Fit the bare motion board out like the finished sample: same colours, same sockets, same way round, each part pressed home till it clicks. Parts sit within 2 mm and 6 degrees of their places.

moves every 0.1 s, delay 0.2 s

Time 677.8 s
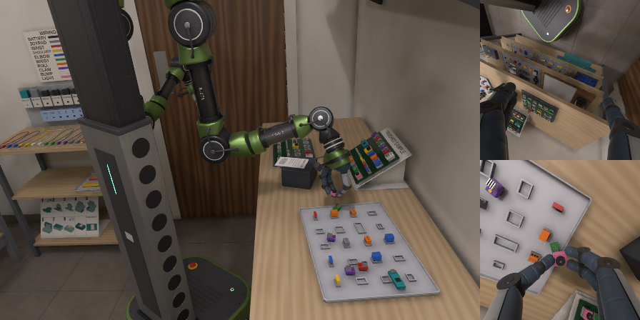C526 R560646484497600504443495582015t500484645i512516647m488516646e469608504 L444620640537588469494535593126t500575645i512426647m488426647e383608579

R469468576502478501500
R469476576502478501500
R469487576502479501500
R470494576501479501500
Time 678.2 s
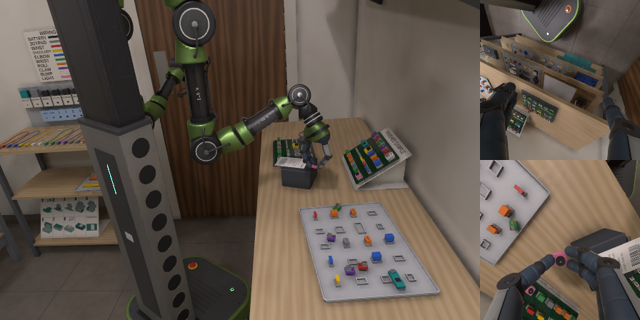C526 R550634511497600503424496564015t500484645i512516647m488516646e460608504 L444620640537588469494535593126t500575645i512426647m488426647e383608579

R470498576501479501500
R470499576501479501500
R470501577502479501500
R470504576502479501500
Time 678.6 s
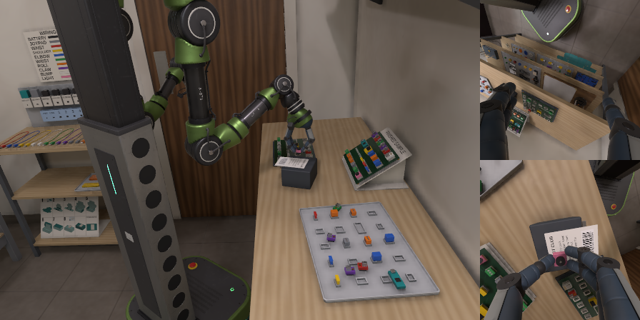C526 R540632537495600501410495543015t500484645i512516647m488516646e459608501 L444620640537588469494535593126t500575645i512426647m488426647e383608579

R471513571501480501500
R475523564501482501500
R480532549501487501500
R486537535502491501500
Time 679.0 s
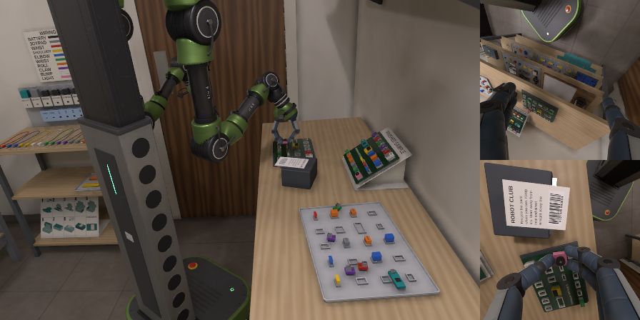C526 R530635563495600500402495519015t500484645i512516647m488516646e464608503 L444620640537588469494535593126t500575645i512426647m488426647e383608579

R492540519502495500500
R497540509
R499530502501499500500
R500519500
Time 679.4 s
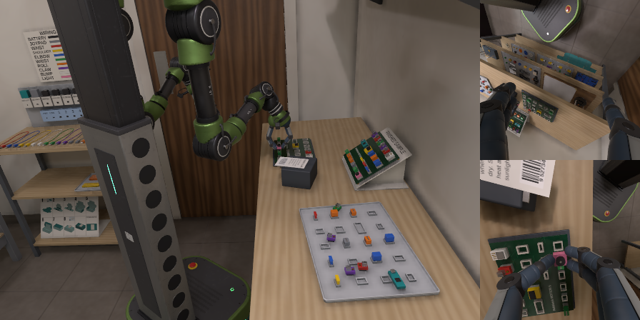C526 R526647575494600500401494509015t500484645i512516647m488516646e466608505 L444621640537588469494535593126t500575645i512426647m488426647e383608578

R500508500
hold
hold
hold
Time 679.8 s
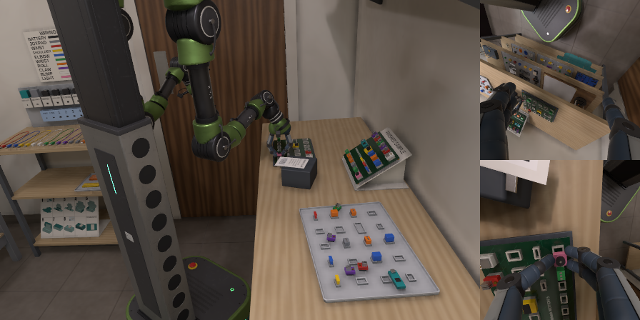C526 R526654575494600501401494508015t500484645i512516647m488516646e465608504 L444620640537588469494535593126t500575645i512426647m488426647e383608578

hold
hold
R500499499
hold
hold
hold
R500500499
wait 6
R500502498499500500500
R500505498498499501500
R500507498
R500507499
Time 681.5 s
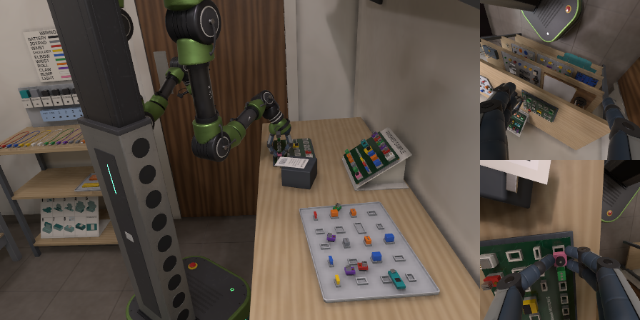C526 R526654575494600501401494508015t500484645i512516647m488516646e465608504 L444620640537588469494535593126t500575645i512426647m488426647e383608579

R499508499
R499509499
R499511499
R499511499
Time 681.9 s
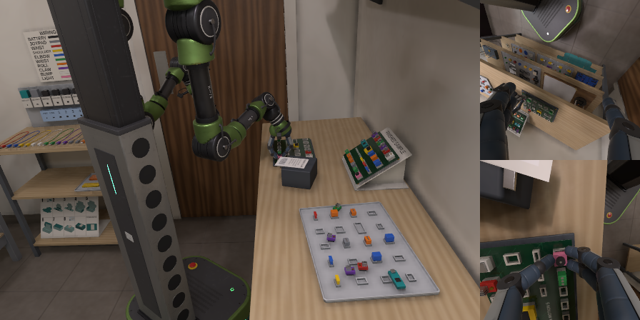C526 R526657575493600499401493507015t500484645i512516647m488516646e465608505 L444620640537588469494535593126t500575645i512426647m488426647e383608579

R499510499
R499506499
R499503499
R499500499
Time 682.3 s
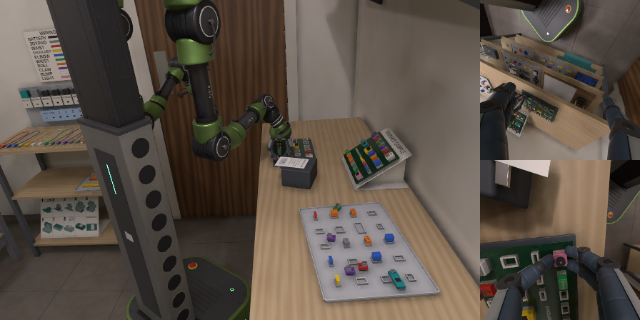C526 R526658575493600499401493508014t500484645i512515646m488516646e465608505 L444620640537588469494535593126t500575645i512426647m488426647e383608579

R499500499
hold
hold
R499500499t500506498i500493497m500493498
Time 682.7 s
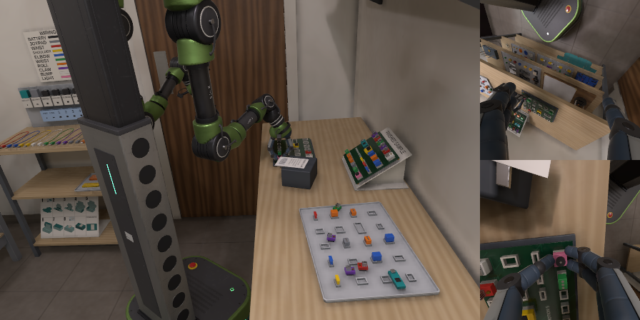C526 R526658575493600499401493508015t500484645i512516647m488516646e465608505 L444621640537588469494536593126t500575645i512426647m488426647e383608579

Rt500502499i500498499m500498499
R499499499t500499500i500501500m500501500
R499495499t500498500i500502500m500502500
R499479499t500497500i500503500m500503500
R500463499i500503500m500503500
R501454496500501500500i500504500
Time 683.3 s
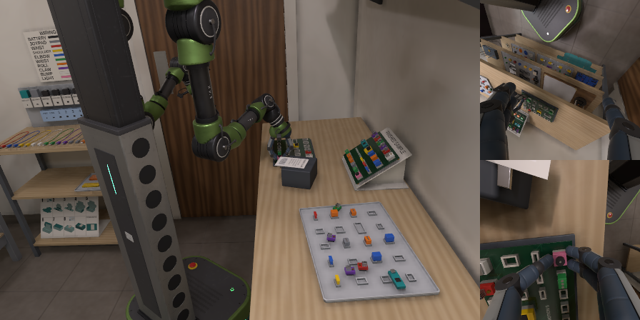C526 R526657575493600499401493507019t500482645i512517647m488518647e465608504 L444621640537588469494535593126t500575645i512426647m488426647e383608579

R503455490500502500500t500498500
R508458477500506500500m500501500
R514462464500510500500
R520470447500514500500t500499501
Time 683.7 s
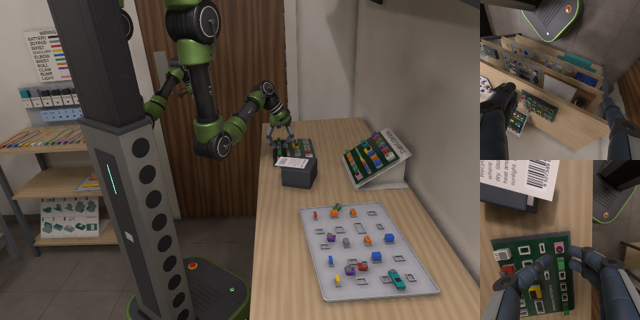C526 R527642573493600500401493509024t500479645i512521647m488520647e466608506 L444620640537588469494535593126t500575645i512426647m488426647e383608579

R524480434500517500500
R526490425499519500500
R526496422499521500500
R525499422499521499500
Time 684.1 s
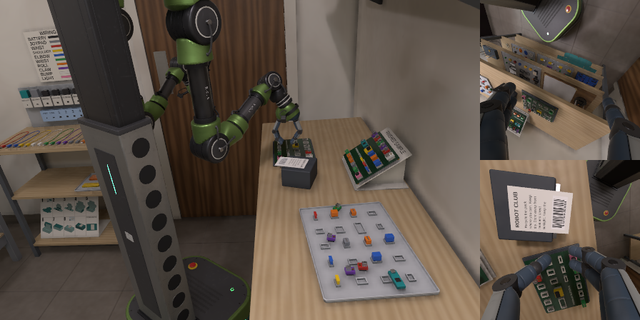C526 R534633554493600502404493526026t500478646i512521647m488521647e464608503 L444620640537588469494536593126t500575645i512426647m488426647e383608579

R524500421499521499500
R522503421499521499500
R521508421499521499500
R519518422499521499500
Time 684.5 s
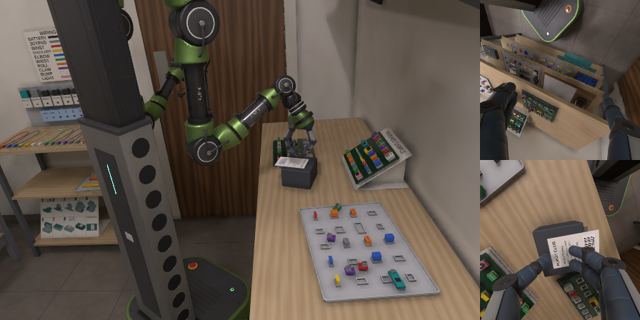C526 R542632527493600503413493549026t500478646i512521647m488521647e458608501 L444620640537588469494536593126t500575645i512426647m488426647e383608579

R518527422499521499500
R516535422499521499500
R515538422498522499500
R513533422498522499500
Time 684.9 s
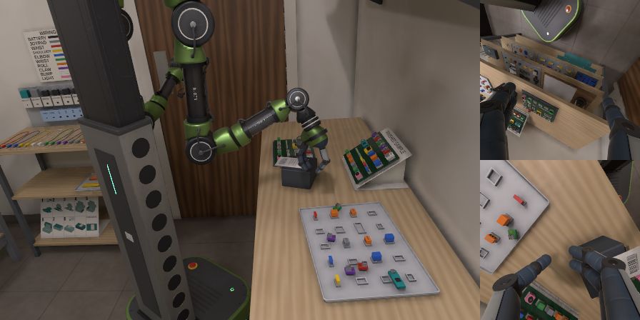C526 R548638500495600505428493569026t500478646i512521647m488521647e457608504 L444620640537588469494535593126t500575645i512426647m488426647e383608579

R511524423498521499500
R510513423499521499500
R508506423499521499500
R507502423499521500500
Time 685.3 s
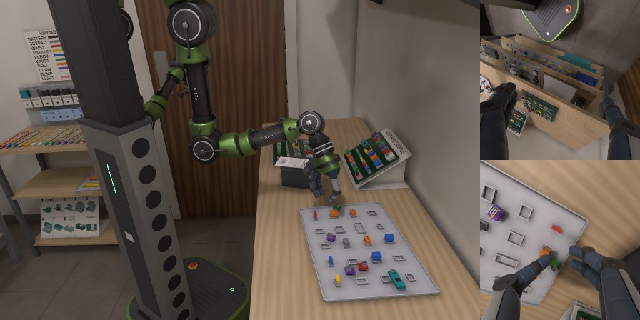C526 R553649474496600506448493585026t500478646i512521647m488521647e462608505 L444620640537588469494535593126t500575645i512426647m488426647e383608579

R505500423499521500500
R504500424499521500500
R502500424499521500500
R501500426498521500500
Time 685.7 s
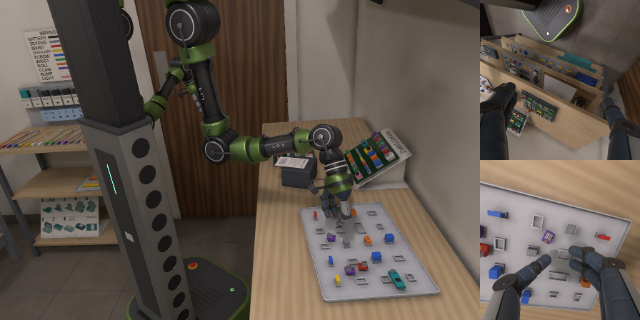C526 R555650447498600507471493596026t500478646i512521647m488521647e474608500 L444620640537588469494535593126t500575645i512426647m488426647e383608579

R499499430498520500500
R498499441499517499500
R498501453499513499500
R498505470499508500500
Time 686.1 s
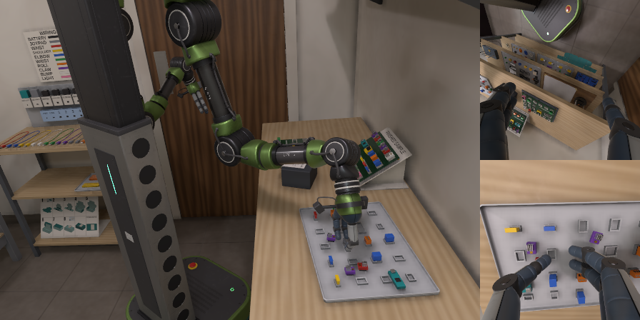C526 R555650422499600506496494600026t500478646i512521647m488521647e485605490 L444620640537588469494535593126t500575645i512426647m488426647e383608579

R498508483499505500500
hold
R499503498
hold
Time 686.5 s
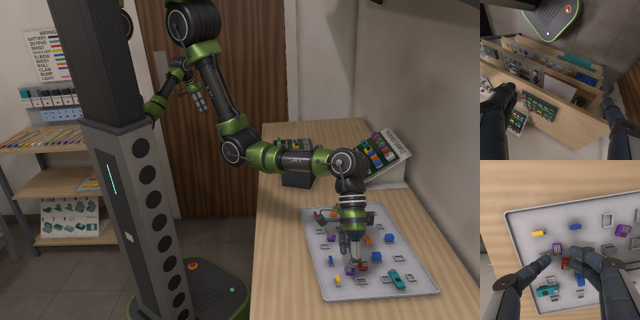C526 R554652412500600506506494600026t500478646i512521647m488521647e490602483 L444620640537588469494535593126t500575645i512426647m488426647e383608579

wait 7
R498499501
hold
hold
hold
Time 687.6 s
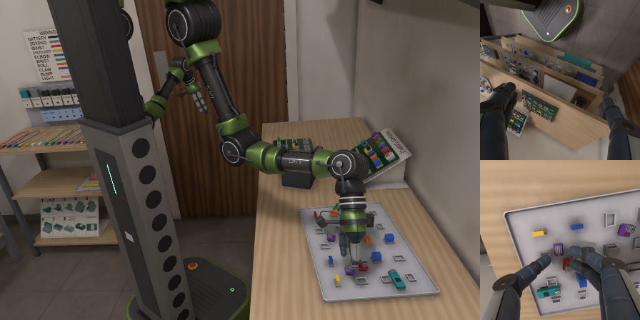C526 R554653411500600506506494600026t500478646i512521647m488521647e490602483 L444620640537588469494535593126t500575645i512426647m488426647e383608579

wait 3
R499507499
R500515499
R500520499
R500519499
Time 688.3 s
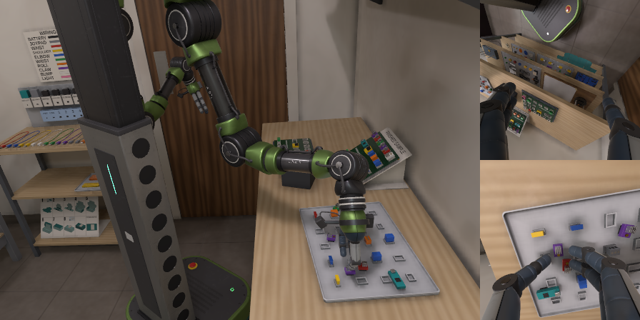C526 R554654411500600506506494600026t500478646i512521647m488521647e490602483 L444620640537588469494535593126t500575645i512426647m488426647e383608579

R499514499
R498509500
hold
hold
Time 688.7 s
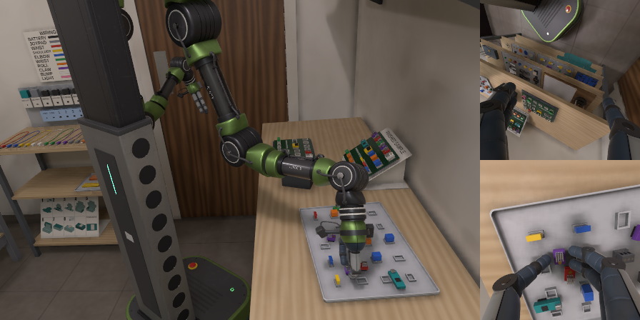C526 R555660411500600506506494600026t500478646i512521647m488521647e491602482 L444620640537588469494535593126t500575645i512426647m488426647e383608579

hold
Rt500505500i500496500m500496500
Rt500506500i500490500m500495500
Rt500506500i500493500m500495500
Rt500506500i500495500m500495500
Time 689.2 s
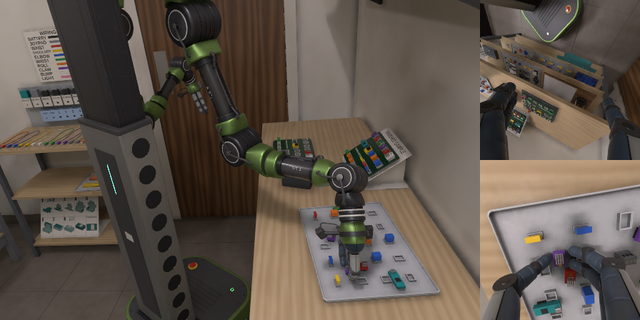C526 R554661411500600506506494600025t500479646i512521647m488520647e490602483 L444620640537588469494535593126t500575645i512426647m488426647e383608579

Rt500501500i500499500m500495500
Rt500504498i500496499m500498499
Rt500509496i500492497m500494497
Rt500514494i500489496m500492496
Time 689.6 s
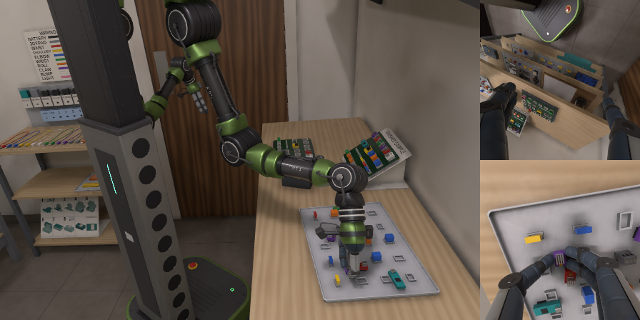C526 R554661411500600506506494600015t500483646i512516647m488516647e490602483 L444620640537588469494535593126t500575645i512426647m488426647e383608579

Ri500489495m500490496
Ri500489496
hold
hold
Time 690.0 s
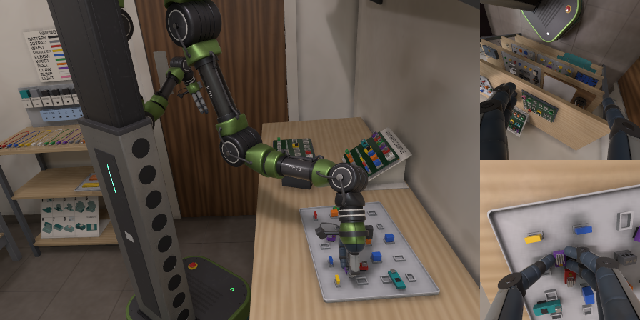C526 R554661411500600506506494600013t500485645i512515647m488516646e490602483 L444620640537588469494535593126t500575645i512426647m488426647e383608579

R499496500
R499482500
R499468501500501500500
R500466506500503500500
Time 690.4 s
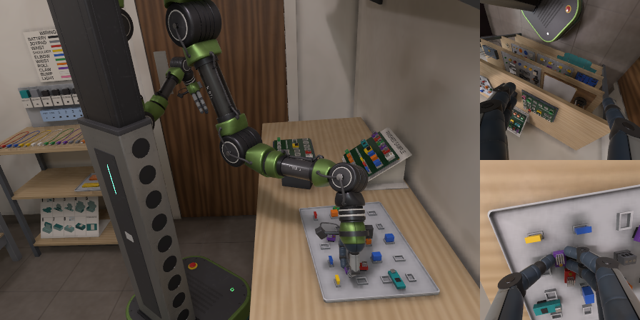C526 R554660411500600506506494600013t500485645i512514647m488515646e490602483 L444620640537588469494535593126t500575645i512426647m488426647e383608579

R502475515500507500500
R505487530500513500500
R507495546500519500500
R509499562500525499500
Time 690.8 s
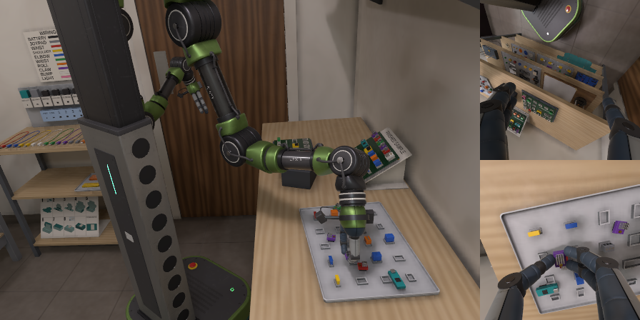C526 R555651414501600505511495599013t500485645i512514647m488515646e490602483 L444620640537588469494535593126t500575645i512426647m488426647e383608579

R511499572500529498500
R511499579499529494500
R510499581499527490500
R507500582500525485500
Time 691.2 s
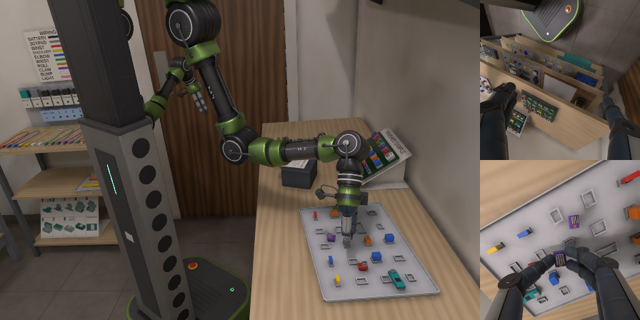C526 R559650436504600504540495592013t500485645i512514647m488515646e489604490 L444620640537588469494535593126t500575645i512426647m488426647e383608579

R506500581502523480500
R504500581506523476500
R503500581510525473500
R503496581516529472500
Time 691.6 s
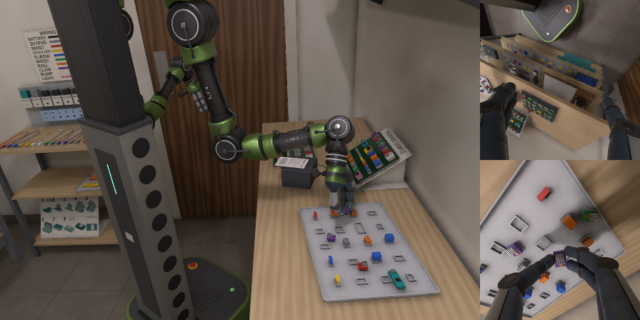C526 R563650464523597498563486576013t500485645i512514647m488515646e481607500 L444620640537588469494535593126t500575645i512426647m488426647e383608579

R502492580523534473500
R502485580530539477500
R501479580536543483500
R501474580541547491500
